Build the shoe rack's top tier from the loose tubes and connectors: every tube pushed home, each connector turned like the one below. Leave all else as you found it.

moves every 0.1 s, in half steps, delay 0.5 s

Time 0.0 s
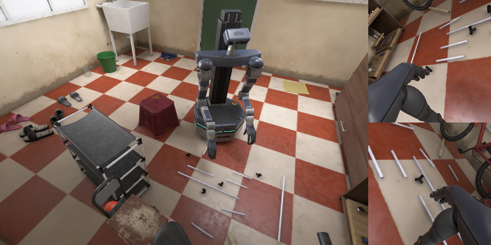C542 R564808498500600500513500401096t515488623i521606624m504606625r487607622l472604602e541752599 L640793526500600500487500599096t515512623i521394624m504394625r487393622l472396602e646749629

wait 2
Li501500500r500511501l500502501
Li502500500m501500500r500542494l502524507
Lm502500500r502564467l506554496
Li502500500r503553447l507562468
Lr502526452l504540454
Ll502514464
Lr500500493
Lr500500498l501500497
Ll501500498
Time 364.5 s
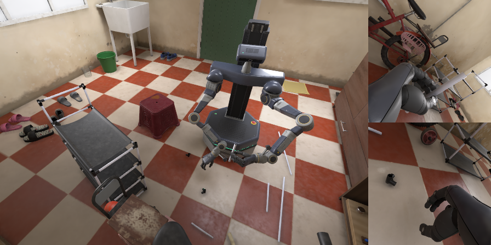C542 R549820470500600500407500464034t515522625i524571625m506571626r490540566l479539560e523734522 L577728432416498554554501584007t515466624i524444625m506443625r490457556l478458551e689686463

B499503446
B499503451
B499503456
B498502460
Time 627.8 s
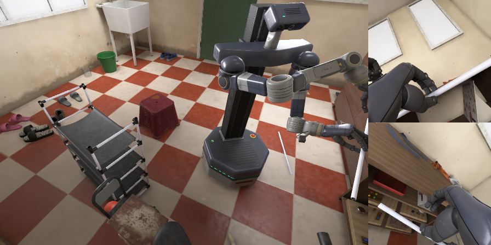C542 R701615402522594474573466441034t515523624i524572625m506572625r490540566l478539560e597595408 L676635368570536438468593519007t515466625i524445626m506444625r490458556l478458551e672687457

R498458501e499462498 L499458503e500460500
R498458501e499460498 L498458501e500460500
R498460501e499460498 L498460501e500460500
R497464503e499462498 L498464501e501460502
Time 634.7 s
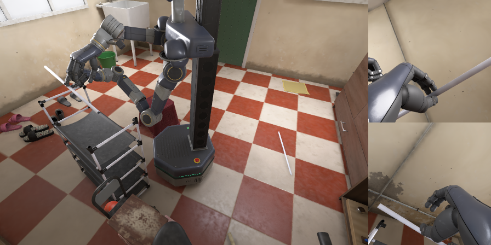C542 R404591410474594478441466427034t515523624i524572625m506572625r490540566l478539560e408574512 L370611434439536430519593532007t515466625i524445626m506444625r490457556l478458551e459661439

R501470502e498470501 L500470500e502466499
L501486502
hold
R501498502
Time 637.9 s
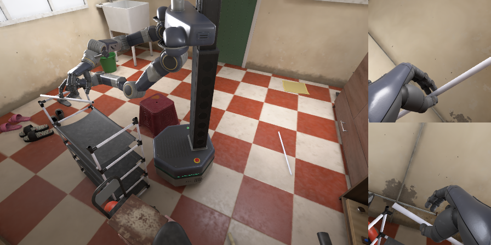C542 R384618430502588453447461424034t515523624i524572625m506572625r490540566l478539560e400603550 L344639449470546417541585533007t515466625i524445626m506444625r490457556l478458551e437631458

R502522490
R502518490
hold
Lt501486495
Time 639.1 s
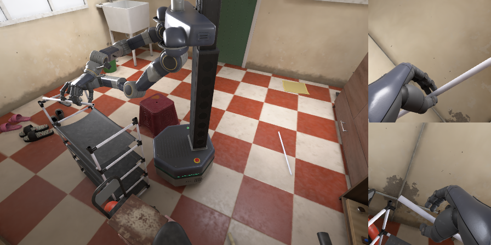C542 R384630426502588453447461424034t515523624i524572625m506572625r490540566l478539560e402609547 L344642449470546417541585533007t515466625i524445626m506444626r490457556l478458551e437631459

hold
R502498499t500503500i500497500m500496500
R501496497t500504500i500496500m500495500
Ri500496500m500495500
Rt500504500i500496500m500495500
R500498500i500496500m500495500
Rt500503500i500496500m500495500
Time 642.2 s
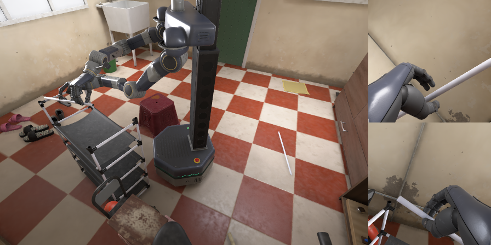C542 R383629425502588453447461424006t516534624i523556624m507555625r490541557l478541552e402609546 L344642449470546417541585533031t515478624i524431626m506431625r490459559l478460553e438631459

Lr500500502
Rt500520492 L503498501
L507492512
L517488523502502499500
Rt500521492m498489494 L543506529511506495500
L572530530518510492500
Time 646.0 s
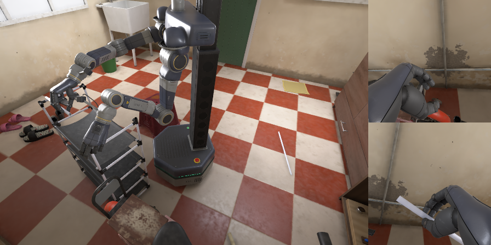C542 R370627408498590456431467435006t516534624i524556624m506555625r490543556l478542551e403601525 L406647369456590496501505600032t515477624i523430626m506430625r490459566l479460559e475654435

hold
Rt499520492m498489494
Rt500520492
R502500504 L503496501
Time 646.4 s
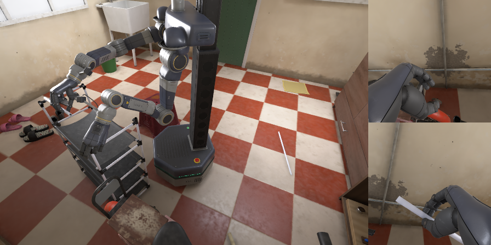C542 R370627408498590457431467435006t516534624i524556625m508555625r490543556l478542551e403601525 L406648369456590496501505600032t515477624i523430626m506430625r490459566l479460559e476654436

Rt500521492e500496500 L503490501e498492501
Re503490501 L501480502e500480500
Re504486500 L501472502e500472500
Re506484499 L503468501e500468500
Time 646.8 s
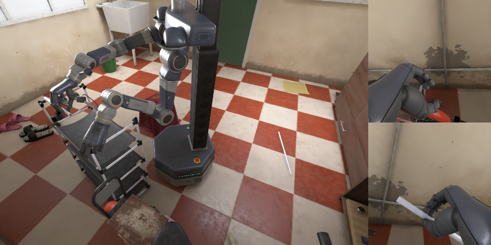C542 R370627408498590457431467435007t515534624i523556624m507555625r490543556l478542551e403601525 L406648369456590496501505600032t515477624i523430626m506430625r490459566l479460559e476654436

R503500501e506482499 L502466504e500466500
Re506482498 L502466504e500466500
Re506486498 L501470502e500472500
R502496504e504488498 L501478502e497480499
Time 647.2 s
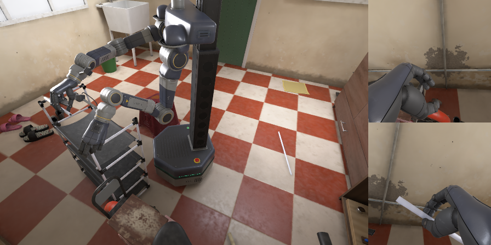C542 R370627408498590456431467435007t515534624i523556624m508555625r490543556l478542551e404600525 L406645369456590496501505600032t515477624i523430626m506430625r490459566l479460559e475652436

L501488502e497490499
R501498502
Ri500494498m498488494
hold
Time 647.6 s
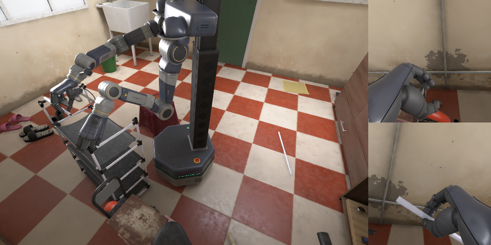C542 R370628408498590457431467435007t515534624i523556624m508555625r490543556l478542551e405596525 L406639369456590496501505600032t515477624i523430626m506430625r490459566l479460559e476645436

hold
R506520499499500509500 L510508513508486499500
R509544496499502518500 L517518523516472497500
R514556492499502522500 L517522530519468498500
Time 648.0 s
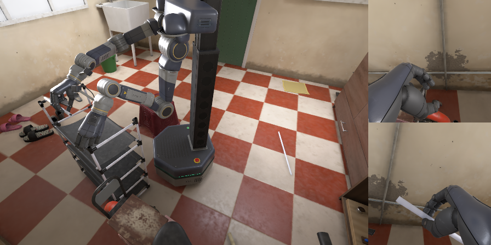C542 R370628408498590457431467435007t515534624i523556624m508555625r490543556l478542551e405595525 L406636369456590496501505600032t515477624i523430626m506430625r490459566l479460559e476642436

R511554491499502522500 L517522530519468498500
R509554492499502522500 L518522527521468498500
R512554493499502522500 L518522527521468498500
R512554493499502522500e535542485 L518522527521468498500
R510552493499502522500t500520492i499495498 L516522528521468498500
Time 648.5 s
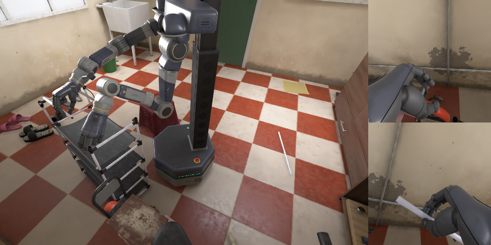C542 R371632407492590456433462436007t516534624i524556625m508555625r490543556l478542551e407598525 L407638371457590497491499600032t515477624i523430626m506430625r490459566l479460559e475642436

R508550492499502522500 L509524527521468498500
R508548494501502522500 L502528525520470496500
R509542496500500520500 L491532524520470496500
R507534497500500515500 L481534521519468498500
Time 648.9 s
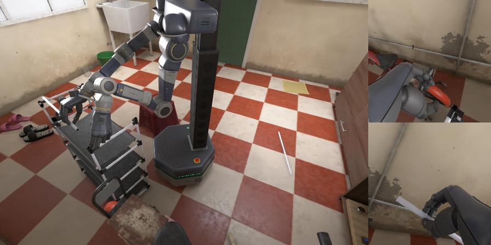C542 R372643405478587456439453437007t516534624i524556625m508555625r490543556l478542551e413609522 L410643376458591500470486594032t515477624i523430626m506430625r490459566l479460559e474642437

R506528498500502511500t500521492i498494498 L472538521519468498500
R506520498499502509500 L469536520519470498500
R504510498 L480522513513482499500
R501500502499500503500
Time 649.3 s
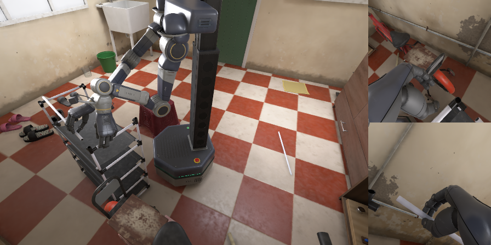C542 R374656403462582456447442438007t516534624i524556625m508555625r490543556l478542551e422617518 L413649383459591505445472579032t515477624i523430626m506430625r490459566l479460559e471641438

hold
hold
hold
hold
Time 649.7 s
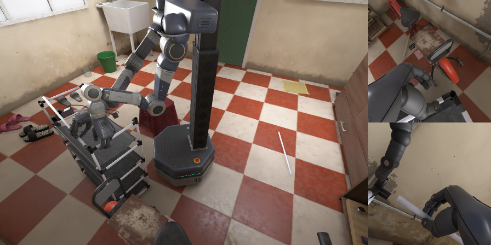C542 R374663402455578456452438438007t516534624i524557625m508555625r490543556l478542551e427619515 L407658387459591508428463559032t515477624i523430626m506430625r490459566l479460559e465639438

R501496502
L503496501
hold
hold
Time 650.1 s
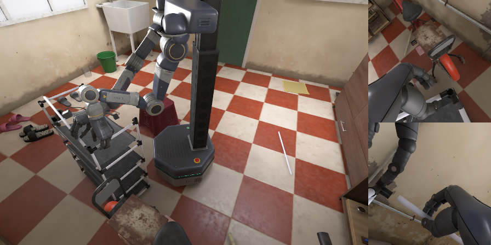C542 R374663402454577456453437439007t516534624i524557625m508555625r490543556l478542551e427619515 L406659388459591509427461556032t515477624i523430626m506430625r490459566l479460559e464639437

R501496502
hold
R503498501500498500500 L499506503
R504500500500496500500 L493520505
R504500500501496502500 L490526507
R504500500501496502500 L490524507
R504500500502496499500i499494498m497487493 L493518505
R504500498502494499500 L495516504
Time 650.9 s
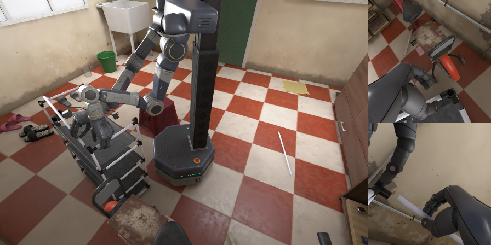C542 R374663402454577456452437439007t516534624i524557625m508555625r490543556l478542551e427619515 L406659387459591509427461556032t515477624i523430626m506430625r490459566l479460559e464639437

R504500498 L496510502
Rt501522491m500489494 L499504503
Ri499493497m501489495
Rt500523491i499492497
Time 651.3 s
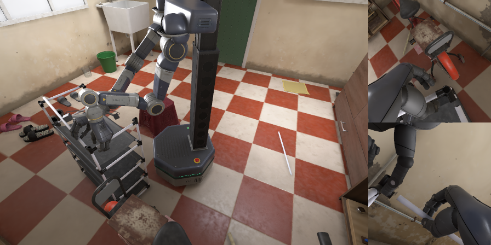C542 R375663401455577455455437437007t516534624i524557625m508555625r490543556l478542551e427619515 L404663388459591509427461556032t515477624i523430626m506430625r490459566l479460559e465639438

hold
Rm500488494 Lt500495500i500506500m500505500
hold
Rt500521491i499493497 Li500507500m500505500
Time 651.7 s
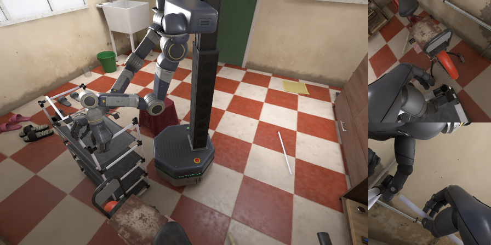C542 R375664401456578455456438435006t516535624i524557625m504555625r490543556l478542551e426619515 L403666388459591509427461556032t515477624i523430626m506430625r490459566l479460559e465639438

Lt500496500i500507500m500505500
Lt500496500i500506500m500505500
Lt500496500i500507500m500505500
Lt500496500m500506500
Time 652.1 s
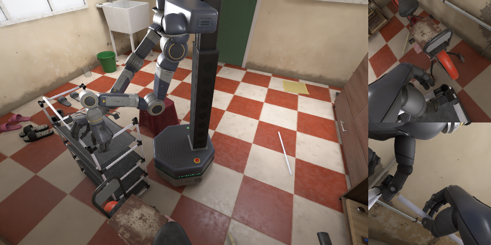C542 R375664401456578455456438435006t516535624i524557625m506556625r490543556l478542551e426619515 L403666389459591509427461556028t515475624i523432626m506432625r490459566l479460559e465639438

Lt499500500i500502499m500505500
Lt501486496i499508497m499506497r500500499l500500499
Rt499522491i498493498m499487493 Lt503473489i497514494m499510494r500500497l500500498
Lt504470487i497516493m499510493
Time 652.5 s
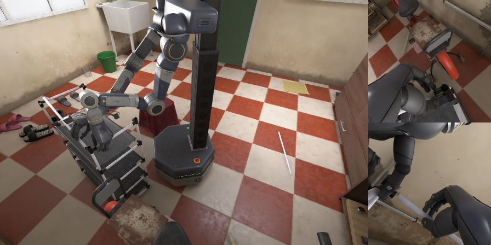C542 R375664401456578455456438435006t516535623i525557625m506556625r490543556l478542551e426619515 L403666388459591509427461556015t515470624i524440626m506438626r490459566l479460559e465639438

Lr500500497l501499497
Lt504470486i496519492m499512493r500500497
Lt504471487m500512494l501499498
Lm500512494r500500497l500500498
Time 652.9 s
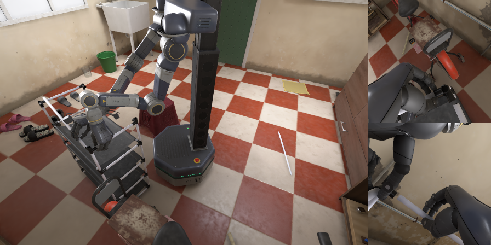C542 R375664401456578455456438435006t516535623i525557625m506556625r490543556l478542551e426619515 L403666388459591509427461556010t515468624i524442626m506444625r490459565l478460559e465639438

Rt499521492 Lt504472488l500500498
Lt504476490i501517493m499510495r500500497l500500498
Li501517494m499509496l500499498
Lt503476491i500516494r500499498l500499498
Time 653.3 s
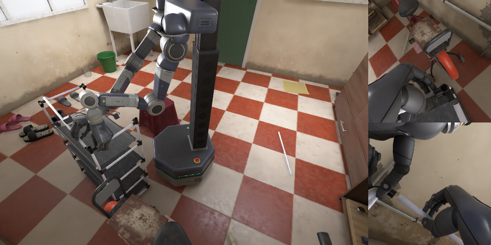C542 R375664401456578455456438435006t516535623i524557625m506555625r490543556l478542551e426619515 L403666388459591509427461556008t515465623i522442626m505444624r490459562l479460556e465639438

Lt502478491i497515494m499508496
Rt499520492m499488494 Lt502479492i496514494r499499499l500499499
Lm499507497r499499499
Lt502480493i497513495l500500499
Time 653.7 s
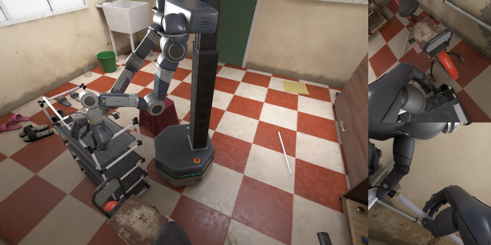C542 R375664401456578455456438435007t516535624i524557625m506555625r490543556l478542551e426619515 L403666388459591509427461556008t515466624i523442626m507444624r490460559l479459553e465639438

Lr500499499
Lt502479492i498514495r500499499
R503498503
R505498502
R507498501
R509498501
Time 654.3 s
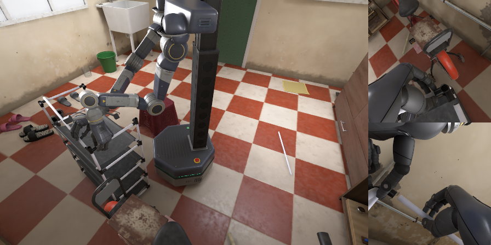C542 R375664401457578455456438435007t516535624i524557625m505555625r490543556l478542551e426619515 L403666388459591509427461556008t515467624i524443626m506444624r490458556l478458551e465639438

R509498501
R506498499
R504498500
R503496501
hold
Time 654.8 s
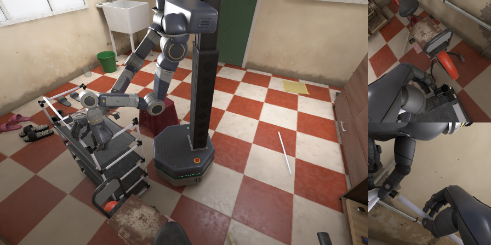C542 R376664401456578455456438435007t516535624i524557625m505555625r490543556l478542551e427619515 L403666388459591509427461556008t515467624i525443626m506444624r490457556l478458551e465639438

hold
Rt498521492 Lt503479493m500506497
R504498500 Li496514494
R506498499
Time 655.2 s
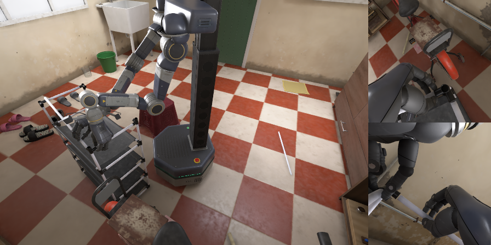C542 R377664400456578455456438435007t516535624i524557625m505555625r490543556l478542551e427619515 L403666388459591509427461556008t515467624i525443626m506444624r490457556l478458551e465639438

R506498499 Lt502480492
R506498499
R506498498
R507498497
R508498499 Lt503478492i497516494m499507497
R508498499 L499498503i496517493m499508496
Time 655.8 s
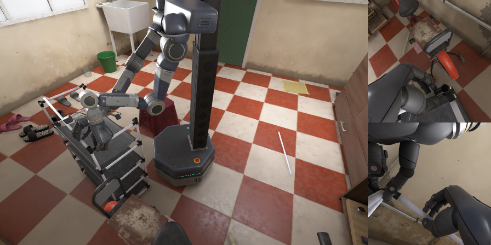C542 R378664400456578455456438435007t515535624i524557625m505555625r490543556l478542551e427619514 L403666388459591509427461556008t516467624i524443626m507444624r490457556l478458551e465639438

Lt503478491
Rt500520492m501489494
Lt503479492
R506498499
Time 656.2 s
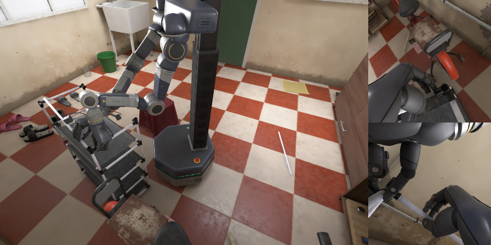C542 R378664400456578455456438435007t514535624i524557625m504555625r490543556l478542551e428619514 L403666388459591509427462556008t516466624i524442626m507444625r490457556l478458551e465639438

Lt503478491
R504498498
hold
R502496499 L496498506
